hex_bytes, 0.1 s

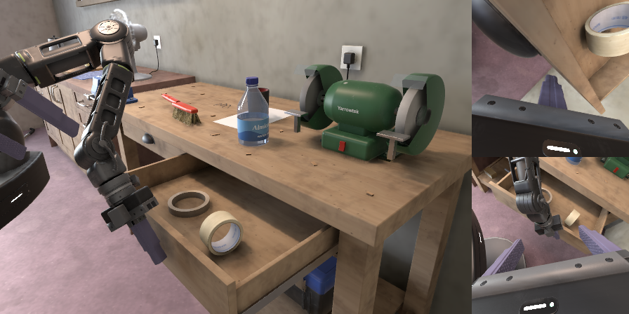R -322 168 503, 39 75 53, 92 -36 -17, 110. L -186 464 564, 47 82 -31, 82 -54 -18, 0. Camera 1235, -2 39 92, 100 4 0

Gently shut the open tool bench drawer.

80080080080080080000084482A80B80080B807FFF
